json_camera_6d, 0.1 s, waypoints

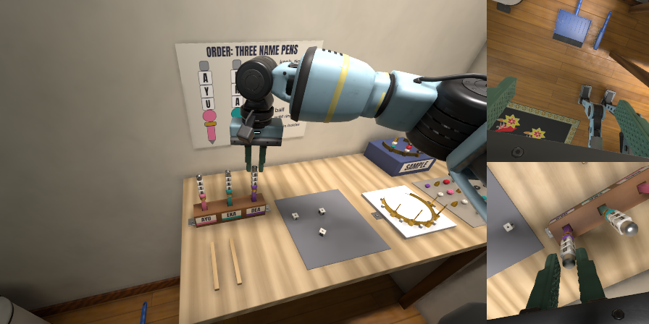R 29 10 486, 1 81 59, -100 -3 6, 19. L -471 102 232, 0 81 59, 95 -18 25, 110. Base. Head -18 36. Camera 465, 0 -81 -59
{"right": {"position": [0.029, 0.010, 0.486], "rotation": [-0.066, 0.586, -0.807, -0.998, -0.034, 0.057], "gripper": 0.019}, "left": {"position": [-0.471, 0.102, 0.232], "rotation": [-0.310, -0.561, 0.767, 0.951, -0.182, 0.251], "gripper": 0.110}, "base": [0.000, 0.000, 0.000], "head": [-0.315, 0.630]}

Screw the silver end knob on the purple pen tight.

{"right": {"position": [0.029, 0.011, 0.486], "rotation": [0.220, 0.568, -0.793, -0.975, 0.130, -0.178], "gripper": 0.019}, "left": {"position": [-0.471, 0.103, 0.232], "rotation": [-0.310, -0.561, 0.768, 0.951, -0.183, 0.251], "gripper": 0.110}, "base": [0.000, 0.000, 0.000], "head": [-0.310, 0.630]}
